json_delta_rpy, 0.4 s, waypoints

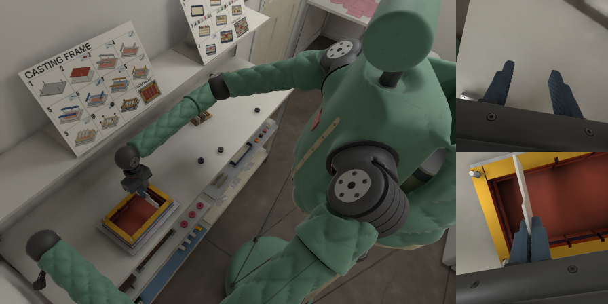R 697 26 920, -23 10 -97, 43 90 0, 2. L 845 362 935, -1 0 -100, 98 -19 -1, 46. Base. Camera 389 625 2027, 1 -63 -78, -98 -15 12

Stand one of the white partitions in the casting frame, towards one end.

{"right": {"position": {"x": 0.1, "y": -2.7, "z": 0.6}, "grip": 0.00}, "left": {"position": {"x": -0.2, "y": -0.3, "z": 0.3}}}
